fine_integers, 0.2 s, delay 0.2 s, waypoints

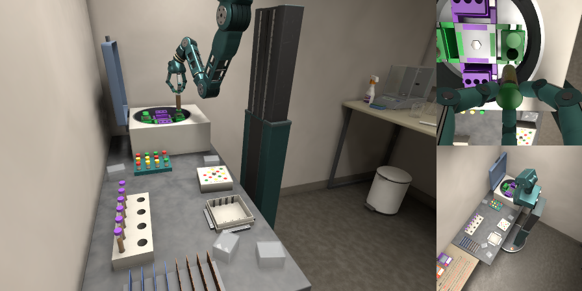R 203 -395 329, 0 1 -100, -83 55 0, 28, tips 0 -22 152, 19 11 152, -19 11 152. Base. Camera 526 893 610, -37 -83 -42, -92 40 3
20343,-39544,32885,-14813,27607,140,2796,0,-2248,15155,1936,1118,15184,-1905,1100,15195,0,0,0

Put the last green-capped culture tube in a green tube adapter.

19553,-41329,29908,-14525,27807,-29,1345,0,-1537,14856,927,571,14746,-823,489,14704,1,0,2
